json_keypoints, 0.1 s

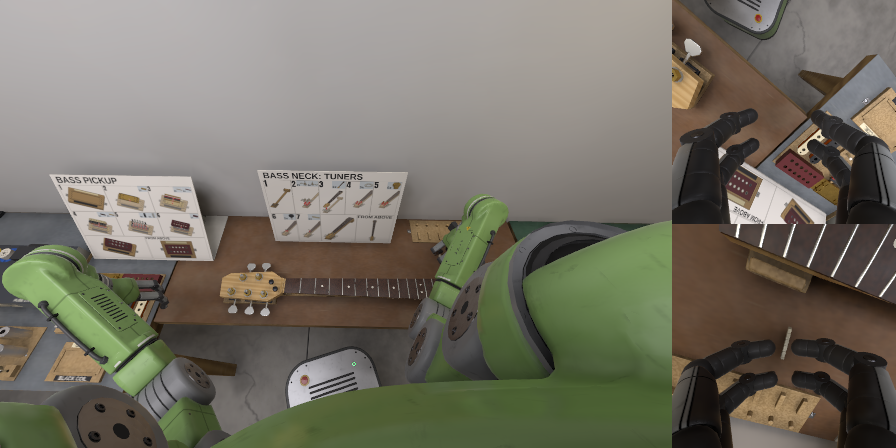R 337 -474 42, 0 0 -100, -8 100 0, 14, tips 18 -15 131, 18 15 130, -18 15 131, -18 -15 131. L 386 410 140, 0 0 -100, -39 92 0, 55, tips 19 36 147, 18 -36 147, -18 -36 147, -18 35 147. Base. Head -16 57. Camera 99 -20 786, 52 -15 -84, -28 -96 0
{"right": {"points": [336.6, -474.7, 162.2, 337.9, -491.2, 42.2, 335.1, -457.5, 42.3], "thumb": [18.4, -15.1, 130.7], "index": [18.4, 14.7, 130.3], "middle": [-18.4, 15.1, 130.6], "ring": [-18.4, -14.7, 130.8]}, "left": {"points": [385.8, 410.7, 259.5, 371.0, 444.9, 139.4, 400.4, 375.6, 139.6], "thumb": [18.5, 35.7, 147.0], "index": [18.4, -35.6, 146.7], "middle": [-18.4, -35.8, 146.8], "ring": [-18.4, 35.3, 146.9]}, "base": [0.0, 0.0, 0.000], "head": [-0.279, 0.995]}

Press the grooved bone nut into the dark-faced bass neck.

{"right": {"points": [336.8, -473.7, 157.7, 336.5, -490.6, 37.6, 337.2, -456.3, 37.7], "thumb": [18.4, -15.3, 129.9], "index": [18.4, 14.6, 130.6], "middle": [-18.4, 15.4, 130.8], "ring": [-18.4, -14.9, 131.1]}, "left": {"points": [386.0, 410.6, 259.5, 371.1, 444.7, 139.4, 400.5, 375.6, 139.6], "index": [18.4, -35.2, 146.3], "middle": [-18.4, -35.8, 146.9], "ring": [-18.4, 35.2, 147.0]}, "base": [0.0, -0.1, 0.000]}
